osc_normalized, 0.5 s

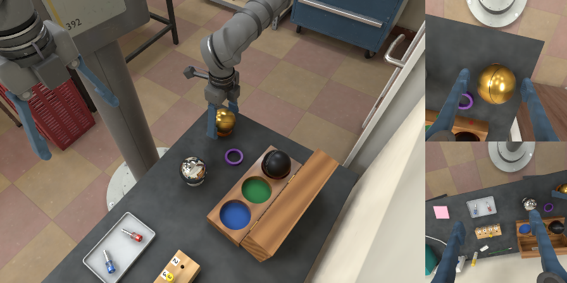R 400 -192 342, 0 0 -100, -13 99 0, 124. L 392 150 44, 0 1 -100, -22 98 1, 100. Camera 793 -229 724, -44 37 -82, 68 73 -4

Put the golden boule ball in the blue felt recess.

[0.000, 0.000, 0.000, 0.000, 0.000, 0.000, -1.00, 0.000, 0.000, 0.000, 0.001, 0.003, 0.000, 0.14]
